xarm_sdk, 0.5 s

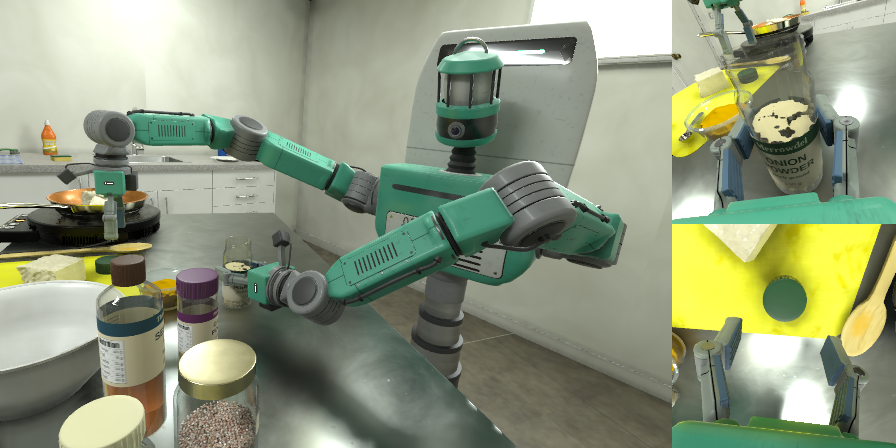R 602 -557 96, 1 0 -100, -54 -84 0, 76. L 511 -260 70, -3 -100 -9, -100 3 0, 52. Base. Camera 942 285 356, -78 -56 -26, -60 79 9
right.set_servo_cartesian([602.5, -556.7, 96.3, -179.8, -0.5, -32.7])
right.set_gripper_position(555)
left.set_servo_cartesian([510.7, -260.2, 69.8, -177.5, -85.1, -94.2])
left.set_gripper_position(381)
base.move(0.0, 0.0, 0.0)

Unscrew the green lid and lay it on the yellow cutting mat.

right.set_servo_cartesian([591.5, -552.3, 122.6, -179.9, -0.2, -32.7])
left.set_servo_cartesian([510.5, -260.1, 68.2, -177.5, -85.0, -94.1])
left.set_gripper_position(647)
base.move(0.0, -0.2, 0.0)
